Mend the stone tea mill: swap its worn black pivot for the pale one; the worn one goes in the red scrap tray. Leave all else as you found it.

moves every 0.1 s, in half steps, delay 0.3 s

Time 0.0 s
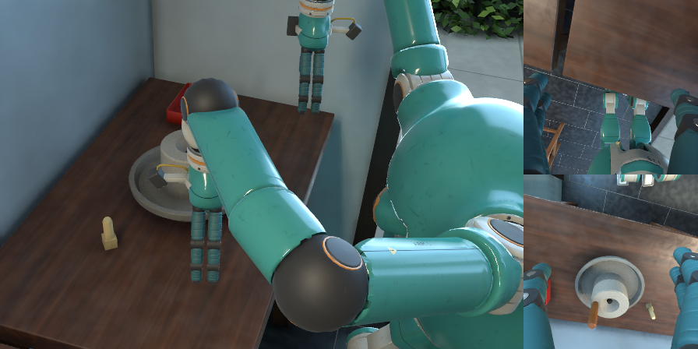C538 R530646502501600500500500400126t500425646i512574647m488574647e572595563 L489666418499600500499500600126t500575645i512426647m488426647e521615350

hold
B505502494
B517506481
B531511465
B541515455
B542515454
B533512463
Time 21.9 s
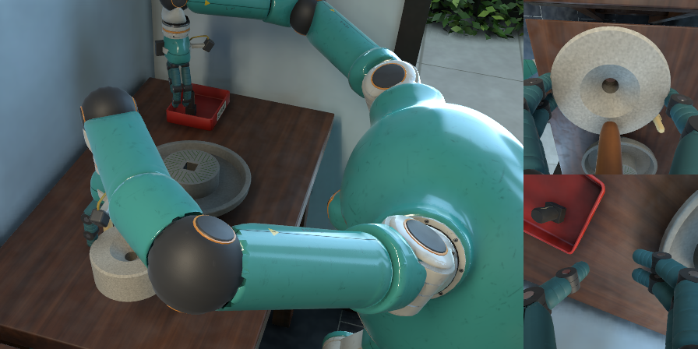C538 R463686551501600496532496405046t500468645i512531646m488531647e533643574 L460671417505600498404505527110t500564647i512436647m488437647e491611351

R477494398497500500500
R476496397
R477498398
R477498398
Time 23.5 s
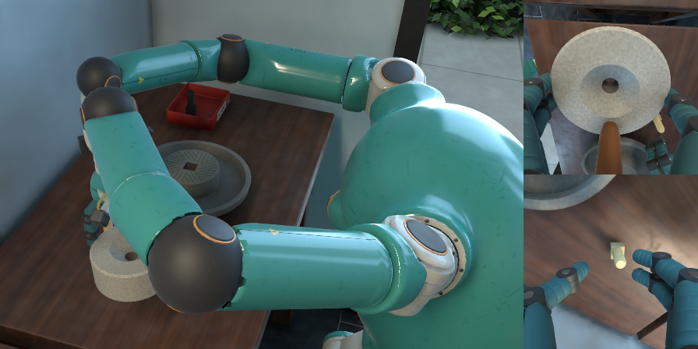C538 R443690466503600497547496412046t500468645i512531646m488531647e493646520 L460671417505600499404505527110t500564647i512436647m488437647e491611351

hold
hold
R499510501t500505500i500495500m500495500
R496524501
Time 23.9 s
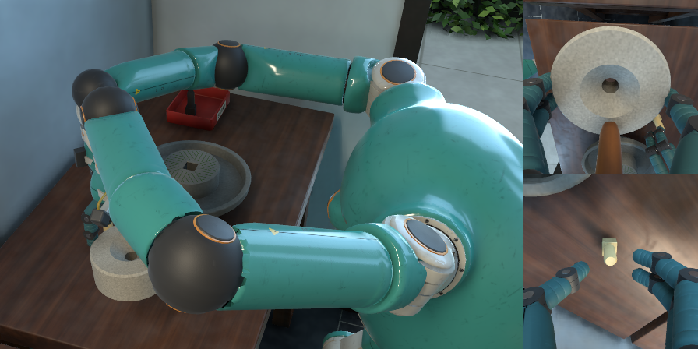C538 R442692464502600497548496413046t500468645i512531646m488531647e493646518 L460671417505600499404505527110t500564647i512436647m488437647e491611351

R499532501i500495500m500494500
R500534500t500505500i500495500m500494500
R500532500i500495500m500495500
R501526501t500504500i500495500m500494500
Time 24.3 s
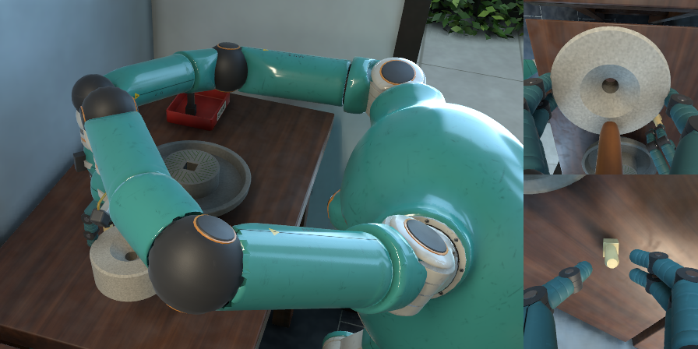C538 R441696464502600497548496413037t500472645i512527646m488527647e493649518 L460671417505600499404505527110t500564647i512436647m488437647e491611351

R501514501t500504500i500495500m500494500
Rt500504500i500495500m500494500
Rt500504500i500495500m500494500
Rt500504500i500495500m500494500
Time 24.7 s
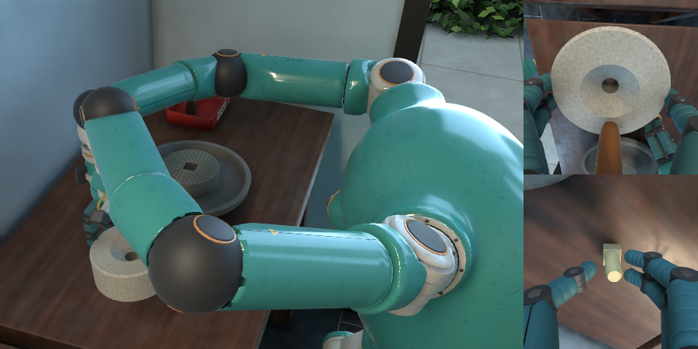C538 R441702464502600497548496413026t500477645i512521646m488520647e493652518 L460671417505600499404505527110t500564647i512436647m488437647e491611351

Rt500504500i500495500m500494500
Rt500504500i500495500m500494499
Rt500504500i500495500m500494499
Rt500499500i500495500m500499499
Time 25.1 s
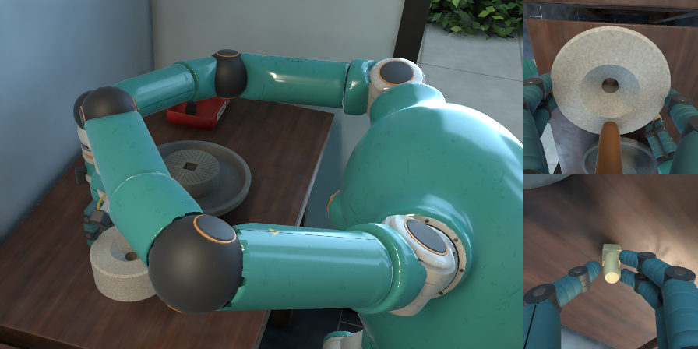C538 R441702464502600496548496413015t500482645i512515646m488513647e493652518 L460671417505600499404505527110t500564647i512436647m488437647e491611351

Ri500495500
Ri500495500
Ri500495500
Rt500503499i500498499m500498499
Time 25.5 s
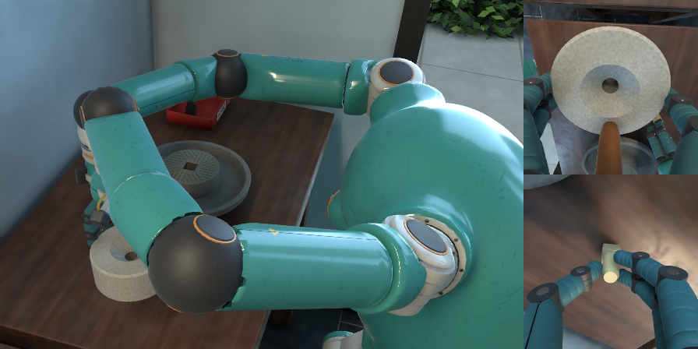C538 R441702464502600497548496413012t500482646i512510647m488512647e493652518 L460671417505600499404505527110t500564647i512436647m488437647e491611351

Rt500511496i500494497m500493497
Rt500512495m500492497
R501496499t500513495i500492496m500490496
R501482499
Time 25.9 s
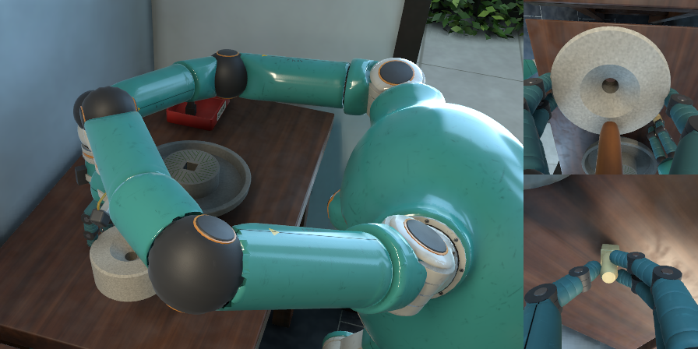C538 R441702464502600497548496413009t500483645i512507646m488511646e493652518 L460671417505600499404505527110t500564647i512436647m488437647e491611351

R503464500
R507440507m500489496
R516426518
R531428537
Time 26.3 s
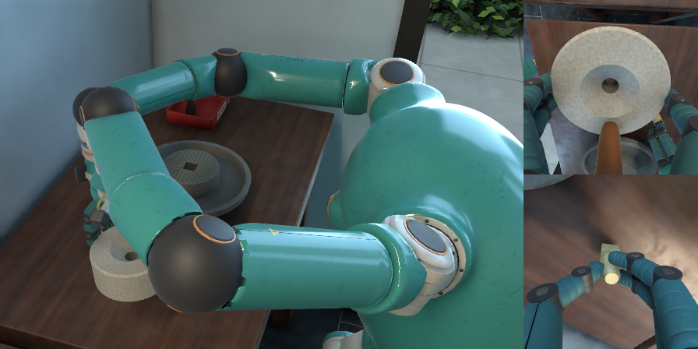C538 R441698464502600496548496413007t500485644i512506645m488511646e493650518 L460671417505600499404505527110t500564647i512436647m488437647e491611351

R549442555499502499500e521466569
R558456569499510499500m500488495e533462586
R562470574500520500500t500513495i500491496m500487494
R566486575501530499500t500515494i500490496m500485494
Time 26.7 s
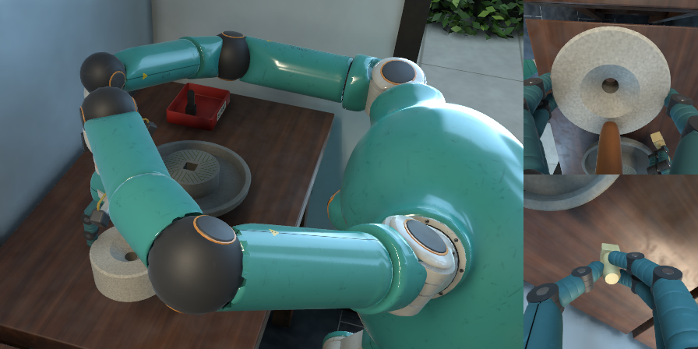C538 R448684471502600496548496412007t500485644i512506645m488511646e496642528 L460671417505600499404505527110t500564647i512436647m488437647e491611351

R566496575500540497500t500516493i500490495m500485493
R566500578500546497500m500484493
R565502576500548497500
R562502571500546497500
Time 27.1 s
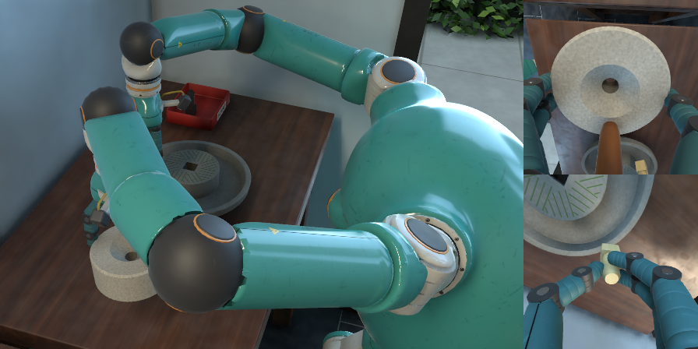C538 R461680487500600496528496404006t500485644i512505645m488511646e505639547 L460671417505600499404505527110t500564647i512436647m488437647e491611351

R557502562501540499500
R538510544500528500500
R521516524499516499500t500511496i500495498m500488495
R510510510
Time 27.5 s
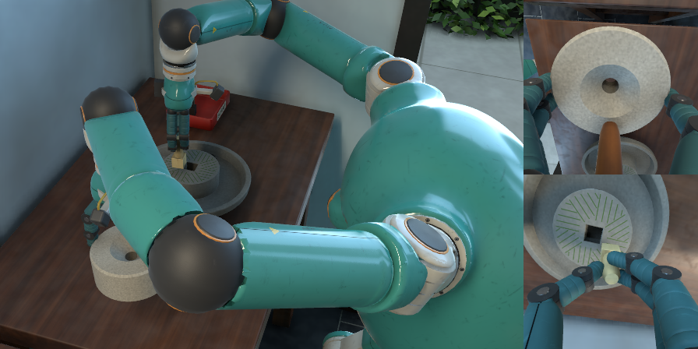C538 R474680503499600497495497400005t500485644i512504645m488511646e519638563 L460671417505600499404505527110t500564647i512436647m488437647e491611351

hold
R500500500501500499500
hold
hold
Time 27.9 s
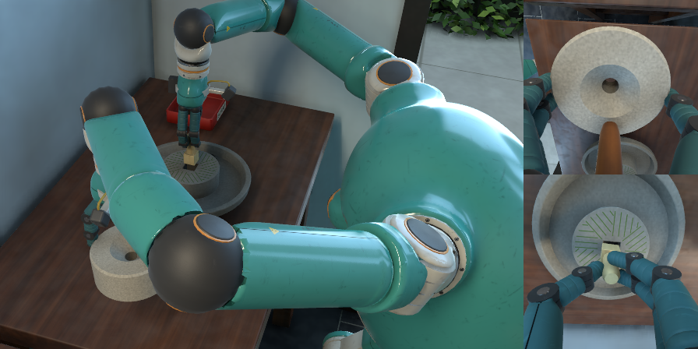C538 R477682506500600496487496401006t500485645i512505645m488511646e523638566 L460671417505600499404505527110t500564647i512436647m488437647e491611351

R500504497500494503500
R501510496500490506500
R501512496499492504500
R501512499
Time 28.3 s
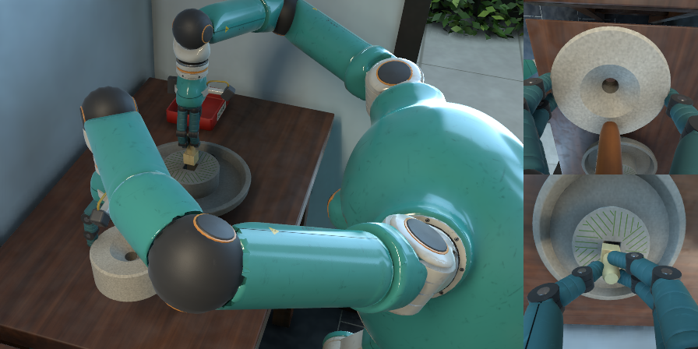C538 R476683506500600497489497401006t500485645i512505645m488511646e522639566 L460671417505600499404505527110t500564647i512436647m488437647e491611351

R501514501
R501514501
R503518500
R501522499
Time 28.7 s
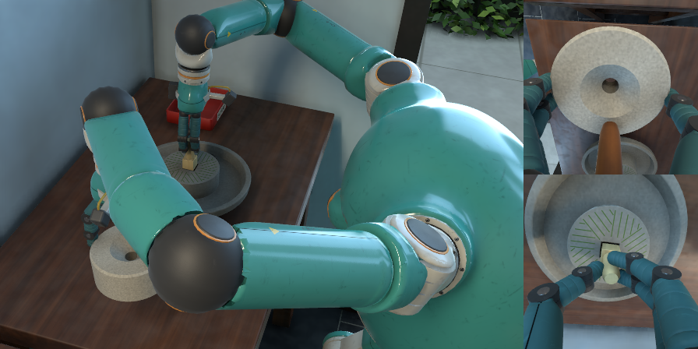C538 R476686506498600496492496400006t500485645i512505645m488511646e523640566 L460671417505600499404505527110t500564647i512436647m488437647e491611351

R500524500
R501520501i500496498m500487494
R503512500
Ri500495498m500486494
